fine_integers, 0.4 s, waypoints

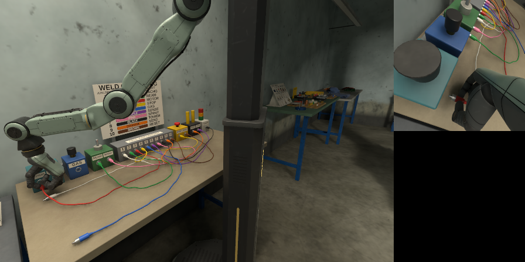R 620 300 30, 30 40 -87, -47 -73 -49, 0, tips 22 41 128, 25 68 130, 8 54 76, -14 51 68. Base. Camera -198 664 458, 36 -88 -30, -93 -37 -3
62039,29991,2952,-25321,7627,-2420,42,2200,4141,12772,2465,6833,12976,810,5353,7647,-1351,5083,6795,0,0,0

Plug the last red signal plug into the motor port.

62789,29781,3053,-25246,8127,-2351,0,2444,5585,12055,2731,5437,12219,810,5306,7673,-1349,5048,6826,1,0,-1
